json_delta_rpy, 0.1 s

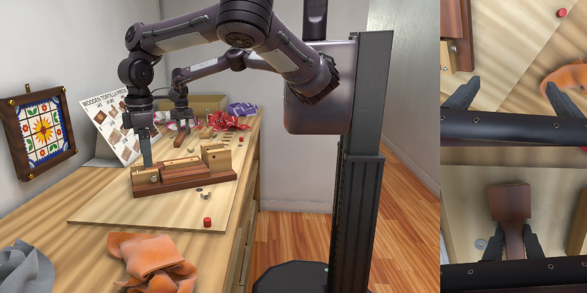R 622 -403 852, 0 0 -100, -99 -11 0, 27. L 495 334 1009, 0 0 -100, -47 88 0, 100. Base. Camera 166 1038 1279, 18 -93 -32, -98 -17 -4

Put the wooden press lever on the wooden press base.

{"right": {"position": {"x": 0.1, "y": 1.0, "z": 9.1}, "grip": 0.01}}
